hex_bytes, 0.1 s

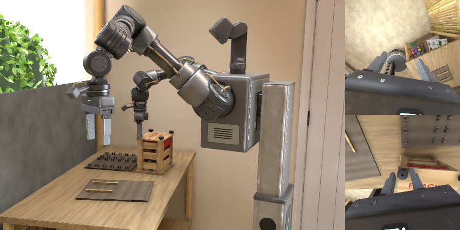R -164 412 2020, -1 100 0, 0 0 100, 38. L -205 236 1097, 1 100 0, -62 1 78, 80. Base. Camera 618, 0 15 99, 100 -2 0

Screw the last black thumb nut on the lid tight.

7FF7F880780680056CA7B800800800800800800461800800800
